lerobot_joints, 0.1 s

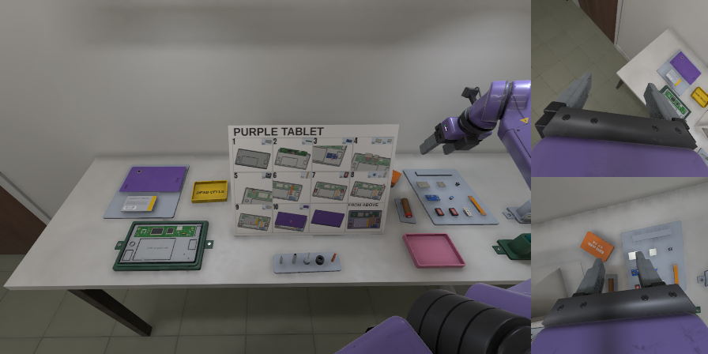R joints 130 108 71 88 43 103 -27, 395 -702 167, 37 -17 -91, -43 -90 0, 56. L joints 153 87 66 121 45 116 5, 460 410 353, 62 16 -77, 24 -97 0, 94. Torso joints 683. Base. Head -26 46. Camera 123 -35 601, 63 -30 -72, -43 -90 0
{"right_j1.pos": 130.3, "right_j2.pos": 107.7, "right_j3.pos": 71.4, "right_j4.pos": 88.0, "right_j5.pos": 42.8, "right_j6.pos": 103.2, "right_j7.pos": -26.7, "right_grip.pos": 59, "left_j1.pos": 153.0, "left_j2.pos": 87.5, "left_j3.pos": 65.9, "left_j4.pos": 120.7, "left_j5.pos": 44.6, "left_j6.pos": 115.9, "left_j7.pos": 4.9, "left_grip.pos": 100, "t1.pos": 683.1, "forward.pos": 0.0, "left.pos": 0.0, "turn_left.pos": 0.0, "pan.pos": -25.7, "tilt.pos": 45.8}

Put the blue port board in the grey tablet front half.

{"right_j1.pos": 130.2, "right_j2.pos": 108.3, "right_j3.pos": 72.0, "right_j4.pos": 88.5, "right_j5.pos": 42.5, "right_j6.pos": 103.6, "right_j7.pos": -27.0, "right_grip.pos": 59, "left_j1.pos": 153.4, "left_j2.pos": 88.0, "left_j3.pos": 66.2, "left_j4.pos": 121.2, "left_j5.pos": 44.3, "left_j6.pos": 116.7, "left_j7.pos": 4.5, "left_grip.pos": 100, "t1.pos": 683.1, "forward.pos": -5.3, "left.pos": 0.0, "turn_left.pos": 0.0, "pan.pos": -25.7, "tilt.pos": 45.8}
